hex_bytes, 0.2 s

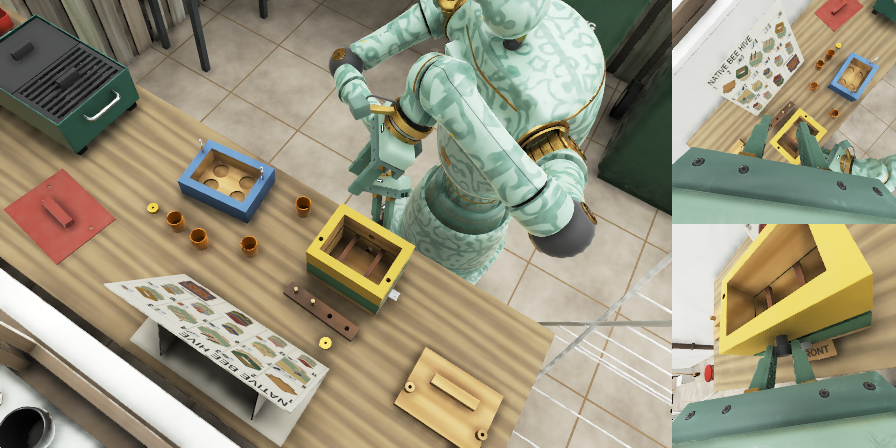R 179 1062 564, -3 67 -74, -72 49 48, 22. L 80 688 450, -46 88 -16, 5 20 98, 36. Base. Camera 1175, 6 88 47, 100 -7 0

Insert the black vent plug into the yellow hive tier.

7DC80C83082C8497E4FFF800800800800800800AB2800800800
